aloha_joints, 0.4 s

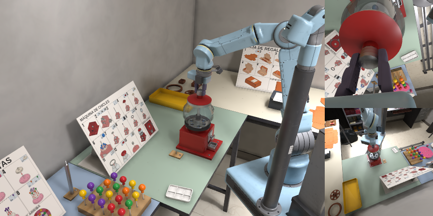R joints 8 15 47 107 -34 75 -92, 419 214 301, 0 -1 -100, -91 -42 0, 28. Torso joints 509. Base. Camera -616 843 918, 80 -33 -50, -38 -92 0
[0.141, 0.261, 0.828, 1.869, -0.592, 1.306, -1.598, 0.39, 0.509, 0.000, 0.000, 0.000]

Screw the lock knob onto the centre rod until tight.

[-0.008, 0.254, 0.672, 1.846, -0.544, 1.306, -0.798, 0.00, 0.509, 0.000, 0.000, 0.000]
